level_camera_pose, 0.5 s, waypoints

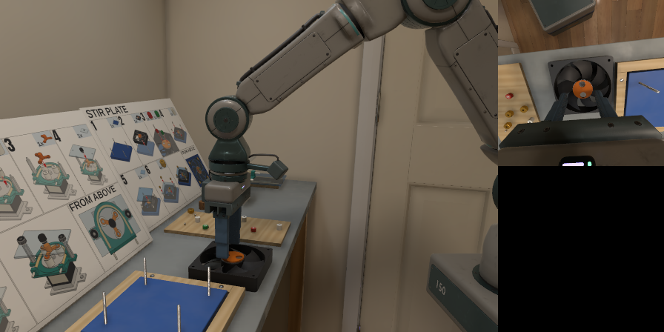R -31 293 667, 0 100 0, -27 0 -96, 53. Base. Camera 341, 0 22 98, 100 -2 0
R492573417500600500473500404053 B500500500

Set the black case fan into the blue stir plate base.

R494574415500600500473500404053
